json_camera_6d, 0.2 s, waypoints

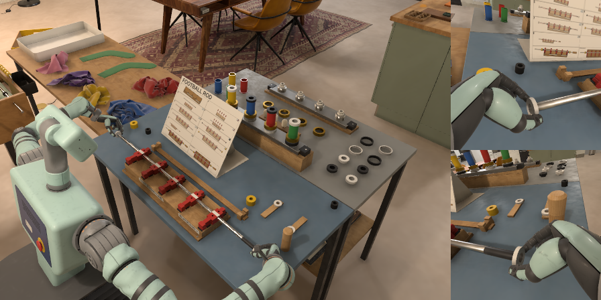R 106 335 1243, -62 14 77, 72 -29 63, 16, tips 13 18 105, 13 56 105, 6 37 52. L -501 -77 1736, 45 89 -10, -71 29 -64, 15, tips 14 -19 104, 13 -56 105, 5 -38 53. Base. Camera 1089, 0 -77 -64
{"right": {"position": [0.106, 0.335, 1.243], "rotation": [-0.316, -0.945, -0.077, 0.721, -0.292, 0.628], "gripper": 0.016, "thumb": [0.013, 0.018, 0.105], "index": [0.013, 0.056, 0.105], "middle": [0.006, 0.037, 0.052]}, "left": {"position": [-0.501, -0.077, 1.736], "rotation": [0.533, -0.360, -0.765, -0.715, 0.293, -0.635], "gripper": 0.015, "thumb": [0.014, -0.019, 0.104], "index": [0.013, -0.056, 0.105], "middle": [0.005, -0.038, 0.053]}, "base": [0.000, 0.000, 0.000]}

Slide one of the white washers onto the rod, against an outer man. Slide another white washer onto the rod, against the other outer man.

{"right": {"position": [0.105, 0.333, 1.244], "rotation": [-0.316, -0.946, -0.078, 0.721, -0.293, 0.629], "gripper": 0.000, "thumb": [0.013, 0.030, 0.102], "index": [0.014, 0.045, 0.103], "middle": [0.005, 0.037, 0.052]}, "left": {"position": [-0.499, -0.076, 1.735], "rotation": [0.532, -0.361, -0.766, -0.715, 0.293, -0.635], "gripper": 0.000, "thumb": [0.014, -0.030, 0.101], "index": [0.015, -0.046, 0.103], "middle": [0.005, -0.037, 0.053]}, "base": [0.000, 0.000, 0.000]}
